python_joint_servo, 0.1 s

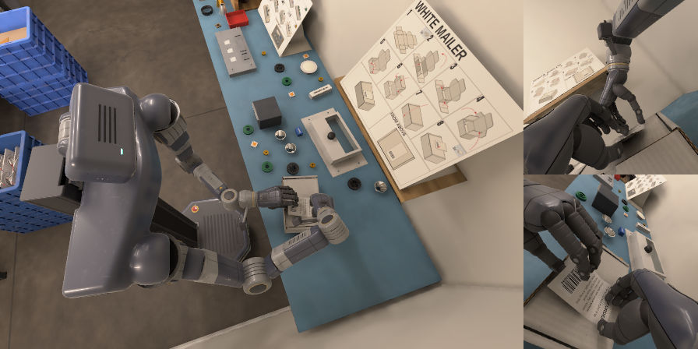R joints 15 54 -32 69 59 -96 -54, 552 -76 895, 0 -3 -100, 16 99 -3, 31, tips 15 24 125, 21 69 126, 4 70 125, -12 71 121, -28 73 109. L joints -45 0 -8 102 -82 -46 76, 472 -47 910, 82 -10 -57, -57 7 -82, 23, tips 16 -27 124, 21 -64 125, 4 -65 125, -13 -65 121, -28 -67 109. Torso joints 533. Base. Camera 341 -281 1824, 3 38 -93, 99 -14 -2
right.servo_j([0.254, 0.938, -0.563, 1.205, 1.033, -1.669, -0.939])
right.gripper.move(0.031)
right.move_thumb(0.015, 0.024, 0.125)
right.move_index(0.021, 0.069, 0.126)
right.move_middle(0.004, 0.070, 0.125)
right.move_ring(-0.012, 0.071, 0.121)
right.move_little(-0.028, 0.073, 0.109)
left.servo_j([-0.780, -0.008, -0.144, 1.785, -1.429, -0.811, 1.325])
left.gripper.move(0.023)
left.move_thumb(0.016, -0.027, 0.124)
left.move_index(0.021, -0.064, 0.125)
left.move_middle(0.004, -0.065, 0.125)
left.move_ring(-0.013, -0.065, 0.121)
left.move_little(-0.028, -0.067, 0.109)
torso.move(0.533)
base.move(0.000, 0.000, 0.000)

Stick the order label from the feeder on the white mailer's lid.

right.servo_j([0.254, 0.927, -0.576, 1.193, 1.016, -1.665, -0.946])
right.gripper.move(0.035)
right.move_thumb(0.015, 0.023, 0.124)
right.move_index(0.021, 0.073, 0.127)
right.move_middle(0.003, 0.074, 0.127)
right.move_little(-0.028, 0.072, 0.109)
left.servo_j([-0.806, -0.054, -0.174, 1.830, -1.453, -0.863, 1.333])
left.gripper.move(0.021)
left.move_thumb(0.015, -0.028, 0.124)
left.move_middle(0.004, -0.064, 0.125)
left.move_little(-0.027, -0.067, 0.109)
